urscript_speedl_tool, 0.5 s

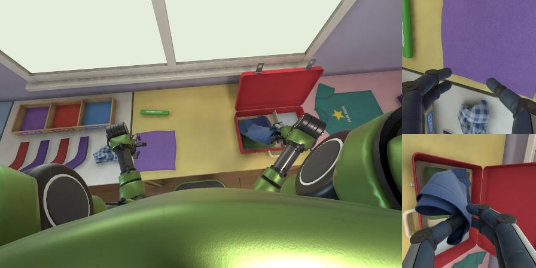R 354 754 312, -16 79 59, -21 -61 76, 0, tips 0 -12 143, 12 4 146, -12 4 146. L -353 898 275, -3 94 34, 9 34 -94, 54, tips 0 36 145, 12 -35 146, -12 -35 147. Base. Head -6 69. Camera 1001, 0 93 36, 100 0 0

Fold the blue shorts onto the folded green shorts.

speedl(in_tool([0.003, -0.022, -0.011, 0.02, -0.02, 0.03]), a=5) # right
rq_move(255) # right
set_thumb([0.000, 0.000, 0.000]) # right
set_index([0.000, 0.000, 0.000]) # right
set_middle([0.000, 0.000, 0.000]) # right
speedl(in_tool([0.000, 0.000, 0.000, 0.00, 0.00, 0.00]), a=5) # left
rq_move(145) # left
set_thumb([0.000, 0.000, 0.000]) # left
set_index([0.000, 0.000, 0.000]) # left
set_middle([0.000, 0.000, 0.000]) # left
set_base([0.000, 0.000, 0.000])
set_head([0.00, 0.00])
